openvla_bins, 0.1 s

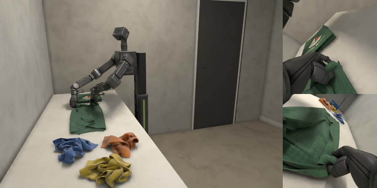R -620 125 1852, 2 97 24, 11 23 -97, 2, tips 15 38 101, 19 52 105, 4 53 105, -11 48 102, -23 50 92. L -446 111 1909, 1 97 25, 41 22 -88, 3, tips 16 -37 102, 26 -51 104, 3 -53 105, -11 -50 103, -23 -50 92. Base. Camera 1372, -2 -97 -24

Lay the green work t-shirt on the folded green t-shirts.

128 128 128 128 128 128 0 128 128 128 128 128 128 128 128 128 128 128 128 128 128 128 128 128 128 128 128 128 0 128 128 128 128 128 128 128 128 128 128 128 128 128 128 128 128 128 128
